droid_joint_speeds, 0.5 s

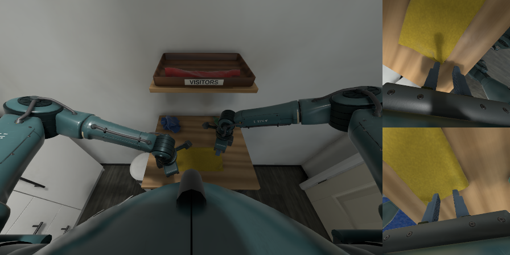R joints 85 30 -118 94 -97 60 -4, 444 -134 55, 0 0 -100, 95 -32 0, 28. L joints 80 28 -115 117 58 -70 27, 353 84 68, 15 0 -99, -93 -33 -15, 28. Torso joints 431. Base. Head 0 48. Camera 108 0 597, 67 0 -74, 0 -100 0

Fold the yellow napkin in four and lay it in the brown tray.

[-0.05, -0.12, 0.08, -0.20, 0.05, 0.06, 0.56, 0.75, -0.15, -0.05, 0.14, -0.03, -0.10, -0.13, 0.65, 0.75, 0.000, 0.000, 0.000, 0.000, 0.00, 0.00]
